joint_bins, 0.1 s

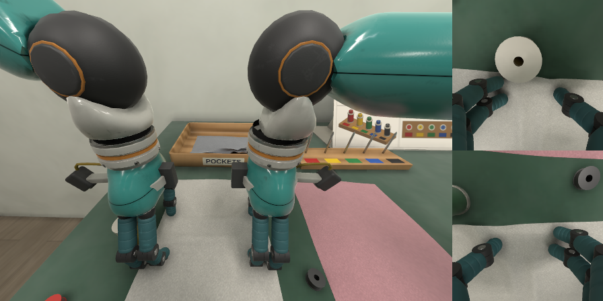R joints 67 34 -71 111 66 -90 -96, 341 -38 16, -1 1 -100, -100 -6 1, 58, tips 0 -40 145, 12 38 146, -12 33 146. L joints 92 50 -103 121 -103 61 95, 332 116 16, -1 -2 -100, 100 5 -2, 57, tips 0 40 145, 12 -36 146, -12 -32 146. Torso joints 482. Base. Head 3 32. Camera 197 5 260, 85 5 -53, 5 -100 0

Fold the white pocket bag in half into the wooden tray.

128 128 128 128 128 128 128 44 128 135 126 128 123 126 128 123 126 128 128 128 128 128 128 128 41 128 123 126 128 132 127 128 132 127 128 128 128 128 128 128
